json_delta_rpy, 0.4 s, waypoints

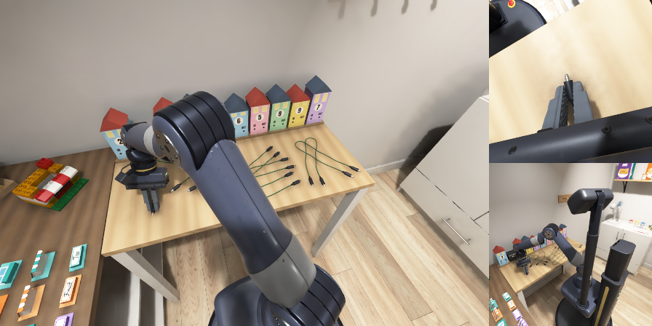R 430 304 18, -42 10 -90, 22 98 0, 11. Base. Head -16 48. Camera 17 132 600, 64 -19 -74, -28 -96 0

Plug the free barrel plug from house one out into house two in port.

{"arm": {"position": {"x": 10.2, "y": 5.7, "z": 45.3}, "rotation": {"roll": -0.1, "pitch": -0.1, "yaw": -8.7}, "grip": 0.00}}
